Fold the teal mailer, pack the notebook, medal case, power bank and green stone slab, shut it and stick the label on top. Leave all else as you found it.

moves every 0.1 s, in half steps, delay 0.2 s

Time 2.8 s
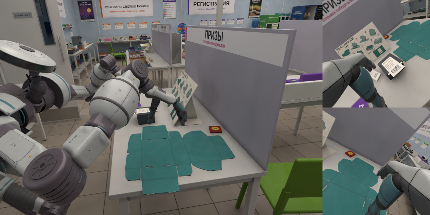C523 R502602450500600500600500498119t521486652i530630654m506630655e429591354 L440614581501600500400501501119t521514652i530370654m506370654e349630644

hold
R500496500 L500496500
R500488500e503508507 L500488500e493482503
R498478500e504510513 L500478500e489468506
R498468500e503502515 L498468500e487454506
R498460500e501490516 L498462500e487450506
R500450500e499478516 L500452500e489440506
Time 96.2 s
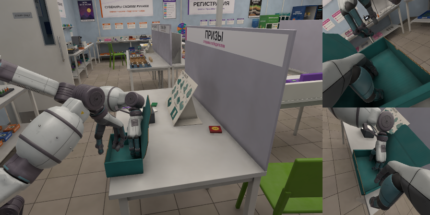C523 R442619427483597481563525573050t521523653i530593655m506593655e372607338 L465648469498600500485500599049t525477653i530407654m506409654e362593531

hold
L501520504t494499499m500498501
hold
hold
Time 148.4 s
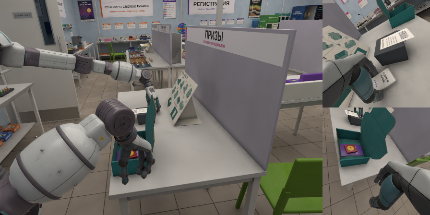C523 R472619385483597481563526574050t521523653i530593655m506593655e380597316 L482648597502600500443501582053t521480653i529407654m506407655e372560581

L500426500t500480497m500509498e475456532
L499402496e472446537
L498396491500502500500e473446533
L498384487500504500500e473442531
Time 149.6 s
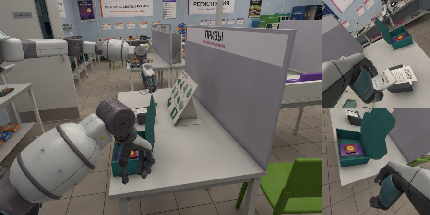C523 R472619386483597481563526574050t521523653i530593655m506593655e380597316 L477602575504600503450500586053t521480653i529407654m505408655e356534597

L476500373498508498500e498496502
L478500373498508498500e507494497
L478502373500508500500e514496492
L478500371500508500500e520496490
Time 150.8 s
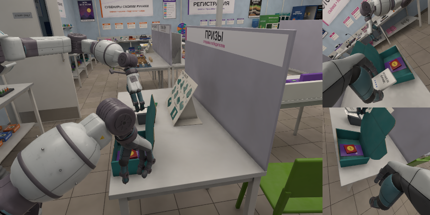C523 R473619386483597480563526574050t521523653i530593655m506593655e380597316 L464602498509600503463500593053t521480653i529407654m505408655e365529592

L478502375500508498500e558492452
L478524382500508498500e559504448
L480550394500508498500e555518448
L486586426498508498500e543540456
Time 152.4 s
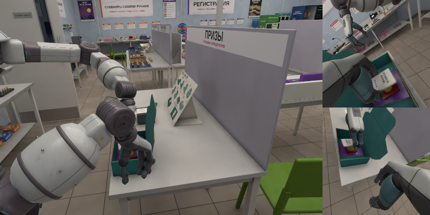C523 R473620386483597480563526574050t521523653i530593655m506593655e380597316 L461635459503600501474500597053t520480653i529407654m506407655e389546569

L496532499
hold
hold
Lt501481497m501510497
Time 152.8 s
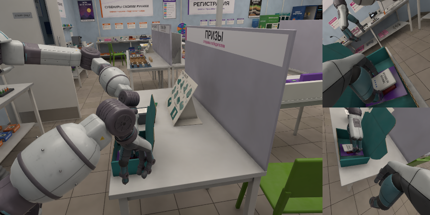C523 R472619386483597480563526574050t521523653i530593655m506593655e380597316 L461642459502600500474501597053t520480653i529407654m506407655e389550567

hold
hold
hold
hold
L498498502
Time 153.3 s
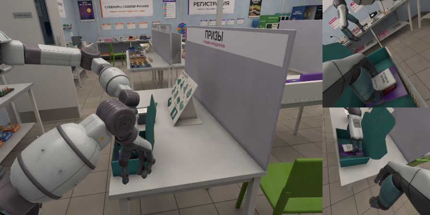C523 R473619386483597480563526574050t521523653i530593655m506593655e380597316 L461642459502600500474501597053t520480653i529407654m506408655e389550567

hold
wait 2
L500502498t501485498i500507499m500507498
L500506498t500495500i500502500m500502500
Lt500501500i500499500m500499500
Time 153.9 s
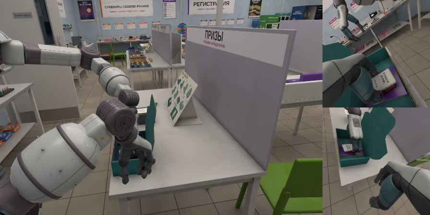C523 R473619386483597480563526574050t521523653i530593655m506593655e380597316 L461642459502600500474501597053t520480653i529407654m506408655e389549567

L498498502
L498486502i500499500m500499500
L496468499t500501500i500499500
L489436496502502498500t500503500i500497500m500497500e497458516
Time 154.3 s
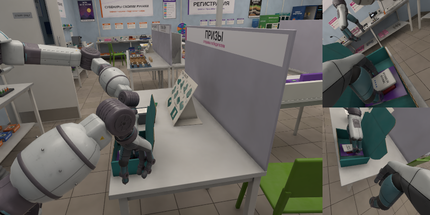C523 R473619385483597480563526574050t521523653i530593655m506593655e380597316 L461643459502600500474501597056t520482653i529406655m506406655e389550567

L478414500503502494500t500506500i500493500m500493500e491440525
L471408523504500489500t501507500i500491500m500490500e473434544
L469424553502496488500t501506500i500492500m500491500e452444560
L482452590502490492500t501503500e436464569
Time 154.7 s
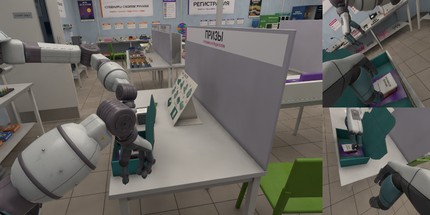C523 R473619386483597481563526574050t521523653i530593655m506593655e380597316 L459631459504600501475500597063t520485653i529402655m506402655e388543570

L502474615500484498500e430482568
L511492629500482502500e426494563
L514494627499480504500e428494557
L514488627500480502500e429492551
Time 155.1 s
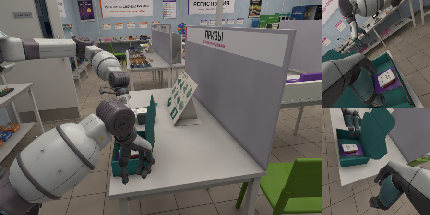C523 R472619386483597481563526574050t521523653i530593655m506593655e380597316 L455620475511599503469501595076t521490653i530395655m506394655e377534583

L512490627500480502500e432494546
L511492629500482502500e433494542
L514492627500482502500e436496536
L514492627500480500500e441496531
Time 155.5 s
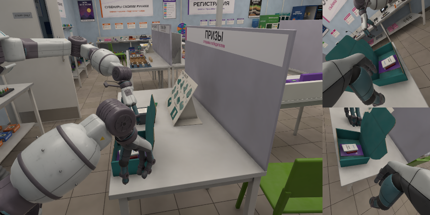C523 R473619385483597481563526574050t521523653i530593655m506593655e380597316 L458618503508600503455501589076t521490653i530394655m506394655e359533596

L514492627500480500500e441496529
L512492627500480502500e448496525
L514490627500480502500e455496520
L514494627500480502500e464498515
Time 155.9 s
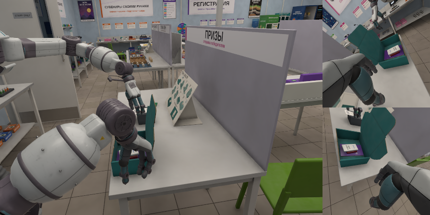C523 R473619386483597481563526574050t521523653i530593655m506593655e380597316 L461616529508600503443502582076t521490653i530394655m506394655e347533602

L518496628502482500500e469500512
L520502626502482500500e476504510
L522504625500480500500e485504505
L524512625500474502500e491506502
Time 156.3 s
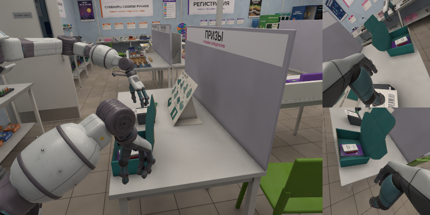C523 R473619386483597481563526574050t521523653i530593655m506593655e380597316 L464615555506600503433502574076t521490653i530394655m506394655e341533604

L529512624500470502500e498504500
L531522622500466502500e511508496
L535524621500464502500e516510493
L538526619500464500500e522512490
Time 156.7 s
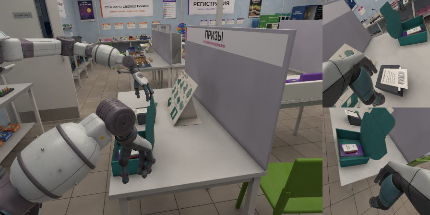C523 R473619386483597481563526574050t521523653i530593655m506593655e380597316 L468617577505600503422502563076t521490653i530394655m506394655e340534605

L538532618502466500500e531518486
L540534616502466500500e545522480
L542534616500466502500e554524472
L542536616500464502500
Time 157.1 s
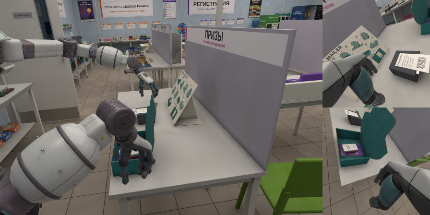C523 R473619386483597480563526574050t521523653i530593655m506593655e380597316 L476622604502600502408501540076t521490653i530394655m506394655e347538601

L540534608502466500500
L527522569502478500500
L511508527
hold
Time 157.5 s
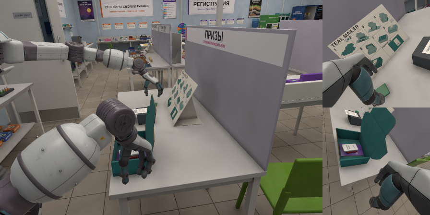C523 R473619386483597480563526574050t521523653i530593655m506593655e380597316 L483628624501600500402500520076t521490653i530394655m506394655e357543596

L498498498504500499500
hold
L502502500
L502524502t500496500i500503500m500504500
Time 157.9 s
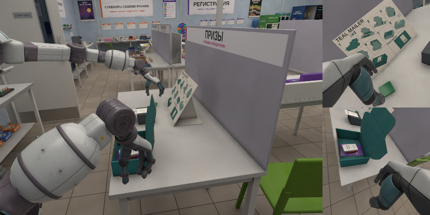C523 R473619385483597480563526574050t521523653i530593655m506593655e380597316 L484629628500600501401500516076t521490653i530394655m506394655e359544594

L499560504t500494500i500505500m500505500
L495586503500498500500t500499500i501500500m500500499
L497584504t500494500i500503500m500502500e523546474
L500564502t500499500i500501500m500502500e521534476
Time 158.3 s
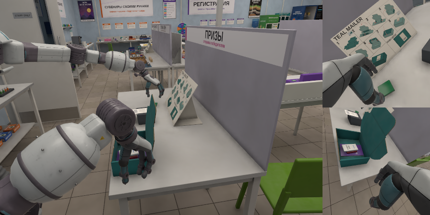C523 R473619385483597481563526574050t521523653i530593655m506593655e380597316 L484634628501600502401500516070t522487653i529397655m506397655e360547593

L500544500t500498500i500502500m500501500e518526481
L498528498t500492499i500506499m500503499
L500512500t500501500i500501500m500501500
Lt500502500
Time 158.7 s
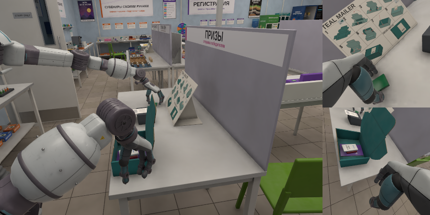C523 R473619386483597480563526574050t521523653i530593655m506593655e380597316 L484648629501600501401501515065t522484653i530399654m506398654e364556588

Lt500505500
Li500499500
Lt500499500i500501500m500502500
Lt500494500i500505500m500505500
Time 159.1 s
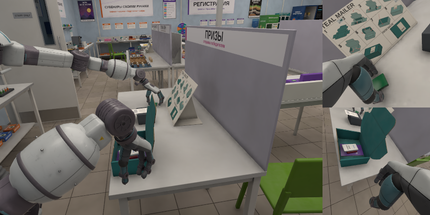C523 R472619385483597481563526574050t521523653i530593655m506593655e380597316 L484648629502600502401501515064t522484653i530400654m506399655e364556588

Lt500490500i500509500m500508500
Lt500488500i500512500m500510500
Lt500489500i500512500m500511500
Lt500495500i500512500m500511500
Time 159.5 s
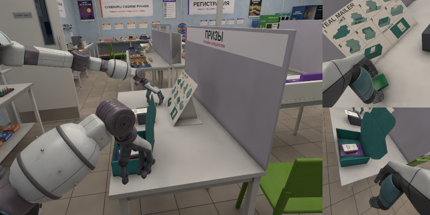C523 R472619385483597481563526574050t521523653i530593655m506593655e380597316 L485648629502600502401501515054t521479653i530404655m506406655e365556588

Lt500504500i500510500m500501500
Lt500495499i500502499m500501499
Lt501485497i500504498m500502498
Lt501479496i500507498m500505498
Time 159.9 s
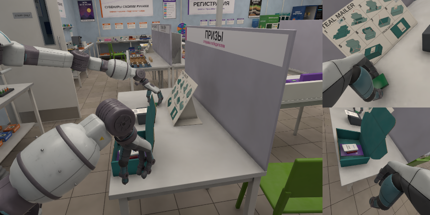C523 R472619385483597481563526574050t521523653i530593655m506593655e380597316 L485648629502600502401501515043t522477654i530413655m506414655e365556588

L498508500t501482496i500509498
Lt501483497i500512498m500508498
Lm500509498
hold
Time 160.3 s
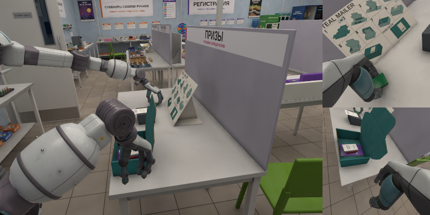C523 R472619385483597481563526574050t521523653i530593655m506593655e380597316 L484648629502600502401501515040t522472653i530412654m506412654e364556588

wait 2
L498494500
L498478500
L500448500
L499424494500502500500t501481496i500510498m501507498
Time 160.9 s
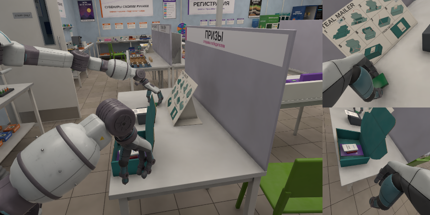C523 R473619385483597481563526574050t521523653i530593655m506593655e380597316 L484648629501600502401501515040t522473653i530413654m505413655e364556588

L490418469500508500500
L479428439500518500500e445442542
L469444410500526498500e439446543
L464454395500530498500
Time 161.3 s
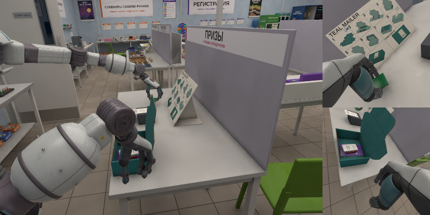C523 R473619386483597481563526574050t521523653i530593655m506593655e380597316 L483634625501600502402501518040t522473653i530413654m506413655e355544596

L460462384500534498500
L460464380500534500500
L460464380500534500500e462478519
L463466379500534500500e473478513
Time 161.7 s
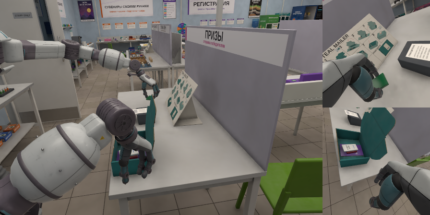C523 R473619386483597481563526574050t521523653i530593655m506593655e380597316 L476625604503600504408502539040t522473653i530413654m506413655e343537603

L465472377500536498500e482484509
L467474375498534498500e487490506
L470482374498530500500e498494502
L474486373500526500500e504494499
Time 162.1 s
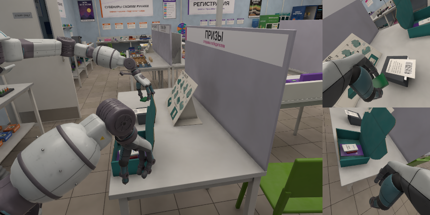C523 R473619386483597481563526574050t521523653i530593655m506593655e380597316 L468619580506600505419502559040t522473653i530413654m506413655e338533605

L478490371500524500500e515494495
L480494372500522500500e522496492
L483500370500520500500e529498489
L485502371500518500500e538500485
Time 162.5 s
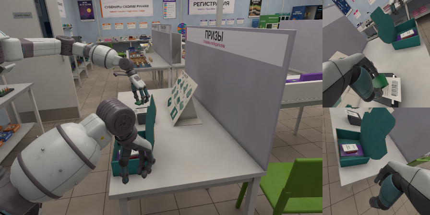C523 R473619386483597480563526574050t521523653i530593655m506593655e380597316 L464617558507600505430502571040t522473653i530413654m506413655e339532605

L487508371500520500500e547502481
L488506373498520500500e551502477
L489506371498520500500e554502474
L488504373500518498500e557504470
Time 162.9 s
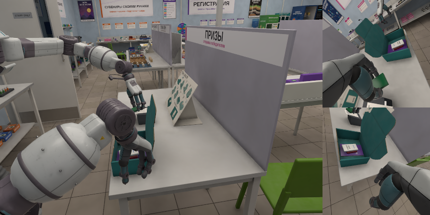C523 R473619386483597480563526574050t521523653i530593655m506593655e380597316 L460617532508600505440501580040t522473653i530413654m506413655e347532602

L487506371500518498500e564504464
L484510373500518500500e567504462
L487506371500520500500e570502457
L489504371500520498500e571504451
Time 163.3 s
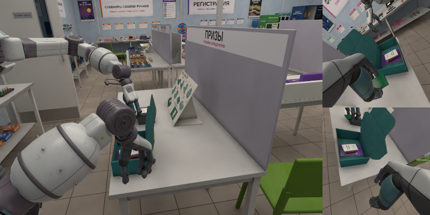C523 R473619386483597480563526574050t521523653i530593655m506593655e380597316 L458619506510599504451501587040t522473653i530413654m506413655e358533596

L489504371500520498500e572506445
L486508373500518498500e573508441
L486508373500518498500e574510435
L489506382500518498500e568508436
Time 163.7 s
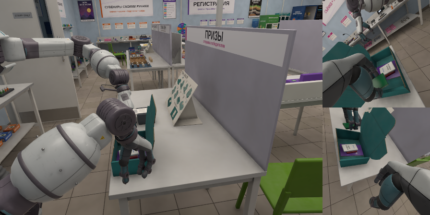C523 R473619386483597480563526574050t521523653i530593655m506593655e380597316 L455620477511599504465500594040t522473653i530413654m506413655e377534583

L493502423
L496502469
L498498500498500500500
hold
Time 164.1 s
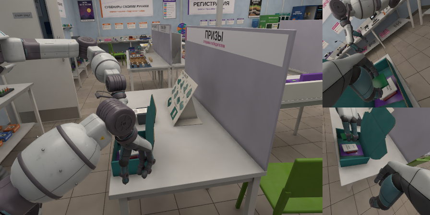C523 R473619385483597480563526574050t521523653i530593655m506593655e380597316 L453622458512599504474500597040t522473653i530413654m506413655e386535574

hold
L516536501498500508500
L530568502497500516500
L526584501495500517500e518558471
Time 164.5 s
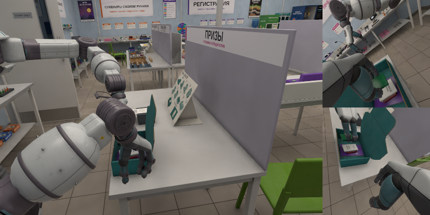C523 R473619386483597480563526574050t521523653i530593655m506593655e380597316 L453621458512599503474501597040t522473653i530413654m506413655e386535574

L516568503496500511500e510544480
L504550503
L498534502
L498516498
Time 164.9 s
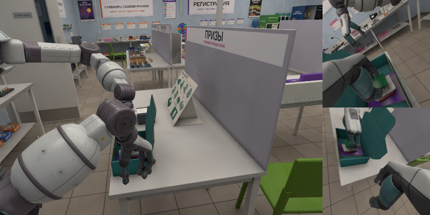C523 R473620385483597480563526574050t521523653i530593655m506593655e380597316 L457635458502600500474500597040t522473653i530413654m506413655e389544569

hold
hold
L500502500
hold
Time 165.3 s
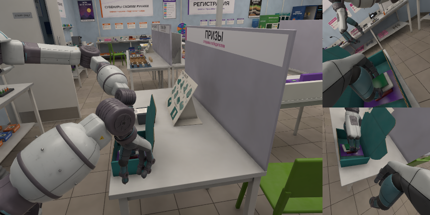C523 R472619386483597480563526574050t521523653i530593655m506593655e380597316 L457640458502600500474500597040t522473653i530413654m506413655e389547568

L500500500
hold
hold
hold
L500500500
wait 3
R506458522505472497500t500503500i500498500m500498500 L500502500t501487498i499507499m500505499
R514414543509444496500t500501500i500499500m500499500 Lt500496500i500502500m500502500
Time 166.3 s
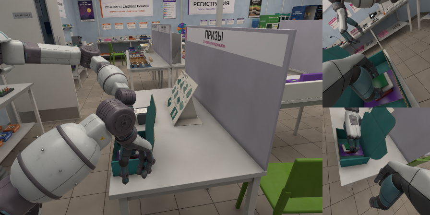C523 R473619386483597480563526574050t521523653i530593655m506593655e380597316 L457640458502600500474500597040t522473653i530413654m506413655e389547568

R519386557510430492500t501506499i500496499m500498499 Lt500501500i500499500m500499500
R517392558509428494500t500501500i500498500m500498500 L500500500
R517394556511428494500t500501500i500499500m500499500 L500484500i500499500m500499500
R520400555511426494500t500507499i500496499m500497499e578434540 L496462499t500501500i500499500m500499500
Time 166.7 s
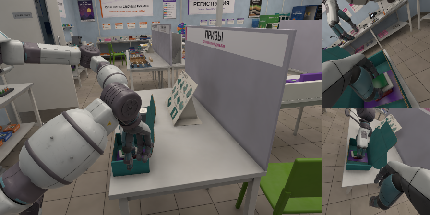C523 R475606392492598481539520590046t521525653i530591654m506592654e389592320 L457640458502600500474500597042t522475654i530412655m506413655e389547568

R519424559511426494500t500500501i500499500m500499500e572424528 L488428500502502492500t500503500i500497500m500497500
R519452557511428494500t500501500i500499500e562430528 L481406502505508487500t500506500i500493500m500492500
R516486554511430494500t500506499i500496500m500497500e550448534 L491392515505518487500t500508500i500490500m500490500
R519504551511430494500t500501500i500501500m499500500e544456535 L510386531502530490500m500492500
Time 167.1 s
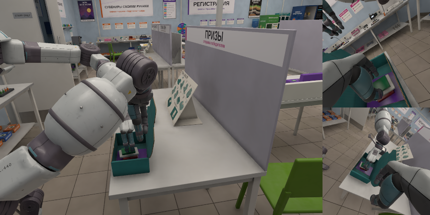C523 R480587404505599488490513599038t522530653i530588654m506589654e404580328 L456632458504600500474500597045t522476653i530411655m506411655e388543570

R519524549511428494500t500497500i500501500m500499500e540456534 L528388546501536494500t500503500
R523536551509428494500e541456539 L535394552501538496500
R523538551510430492500e540456545 L541390553500540498500
R521540549509434494500e540456547 L540396555500540498500
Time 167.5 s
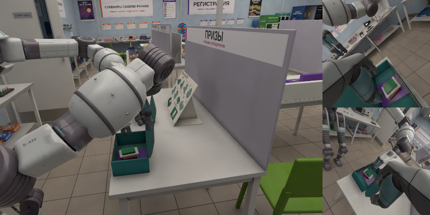C523 R483587415512599500444507583038t521530653i530588654m506588654e413570334 L457610463512599501492500600063t521484653i530401655m506401655e385533576

R515528536509450496500e530464536 L545406562500544498500
R508516520505470497500e518474522 L551426571501550496500
R504506509503486496500e507488507 L556466580501560496500
L561506585503568494500
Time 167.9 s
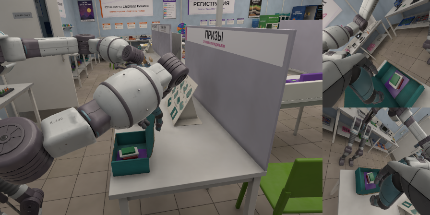C523 R488594425513598514413505549040t521527653i530588654m506588654e422561344 L466588476515599497524499597063t521484653i530401655m506400655e386528575

R500504500500500500500 L562542590503572494500
L562548588503566494500e548520440
L540538557503542496500
L516516523502518498500
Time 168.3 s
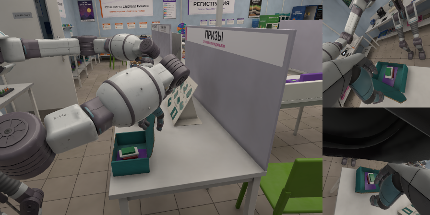C523 R488595426514598515411505545040t521527653i530588654m506588654e422561344 L478589493517598490565497576063t521484653i530401655m506400655e393533566

hold
hold
hold
hold
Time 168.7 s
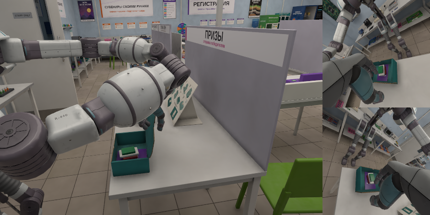C523 R488595426514598515411505546040t521527653i530588654m506588654e422561344 L482592498517598488575496566063t521484653i530401655m506400655e395533563

hold
R502502498 L504502501
L504502501
hold
